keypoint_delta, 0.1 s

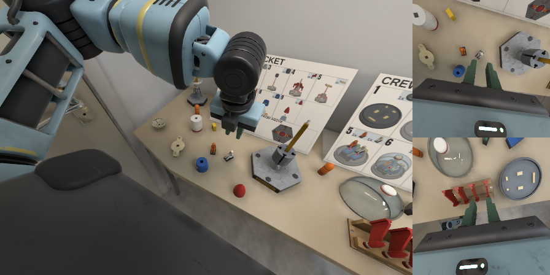R 467 320 -20, 12 97 22, 88 1 -48, 22. L 80 292 274, 13 97 21, 87 0 -49, 22. Base. Camera 443, 0 75 66, 100 0 0

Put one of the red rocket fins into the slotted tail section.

R516511498502500500502500500 L500500500 B500500500
